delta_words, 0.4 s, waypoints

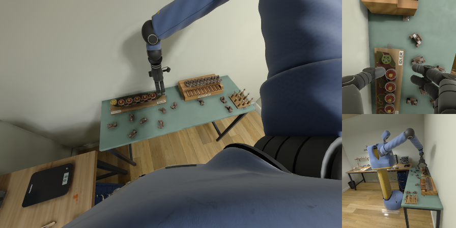R -86 584 584, 0 100 1, 28 1 -96, 62, tips 0 -45 169, 15 40 168, -15 40 169. Base. Head -16 57. Camera 1532, 0 84 54, 100 0 0

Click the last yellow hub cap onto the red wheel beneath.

R right 51 up 39 away 1 tipaway 0 close 2t500503499i500501500m500501500 B500500500
